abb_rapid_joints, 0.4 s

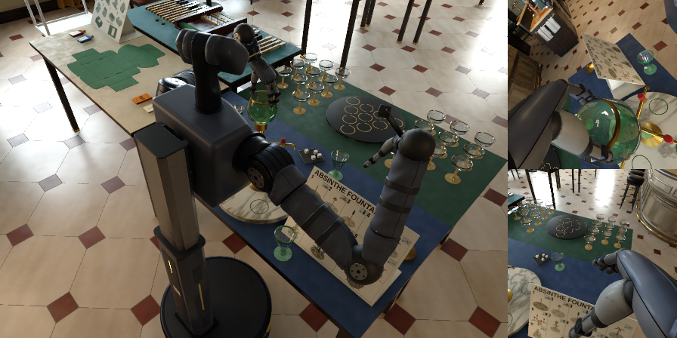R joints 1 68 58 119 107 -105 38, 330 -392 521, -1 50 -87, 100 0 -1, 96, tips 15 -12 123, 21 106 124, 4 106 125, -13 107 122, -28 104 102. L joints 66 37 -31 127 101 -99 -1, 360 100 450, 1 1 -100, -8 100 1, 81, tips 15 2 126, 24 -94 127, 6 -94 126, -10 -43 56, -22 -42 51. Torso joints 777. Base. Camera -445 -698 1193, 50 52 -70, 73 -68 2
T_ROB_R: MoveAbsJ [0.5,68.3,58.3,119.2,106.8,-105.5,37.8], vmax, fine, tool0;
T_ROB_R: g_MoveTo 96.0;
T_ROB_R: Set_thumb [15.0,-12.1,123.0];
T_ROB_R: Set_index [21.1,105.7,124.2];
T_ROB_R: Set_middle [4.0,106.4,125.3];
T_ROB_R: Set_ring [-12.5,106.7,121.6];
T_ROB_R: Set_little [-28.1,104.4,102.2];
T_ROB_L: MoveAbsJ [65.7,36.8,-31.3,127.2,100.7,-99.1,-0.9], vmax, fine, tool0;
T_ROB_L: g_MoveTo 80.8;
T_ROB_L: Set_thumb [14.7,1.9,125.5];
T_ROB_L: Set_index [23.6,-94.0,126.5];
T_ROB_L: Set_middle [6.3,-93.8,125.6];
T_ROB_L: Set_ring [-10.2,-42.6,56.1];
T_ROB_L: Set_little [-21.9,-42.0,50.5];
Set_torso [776.6];
Set_base [0.0,0.0,0.0];

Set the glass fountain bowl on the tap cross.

T_ROB_R: MoveAbsJ [0.5,68.3,58.2,119.1,106.8,-105.4,37.7], vmax, fine, tool0;
T_ROB_R: Set_thumb [14.9,-12.0,123.1];
T_ROB_R: Set_index [21.1,105.6,124.3];
T_ROB_R: Set_middle [3.9,106.3,125.3];
T_ROB_R: Set_ring [-12.6,106.7,121.6];
T_ROB_R: Set_little [-28.2,104.3,102.2];
T_ROB_L: MoveAbsJ [64.1,34.2,-33.9,130.0,99.1,-97.2,-0.6], vmax, fine, tool0;
T_ROB_L: g_MoveTo 31.6;
T_ROB_L: Set_thumb [16.5,-32.1,123.8];
T_ROB_L: Set_index [22.1,-75.9,126.5];
T_ROB_L: Set_middle [6.0,-75.4,123.8];
T_ROB_L: Set_ring [-10.6,-42.1,55.9];
T_ROB_L: Set_little [-21.5,-42.0,50.4];
Set_base [0.1,0.0,0.0];
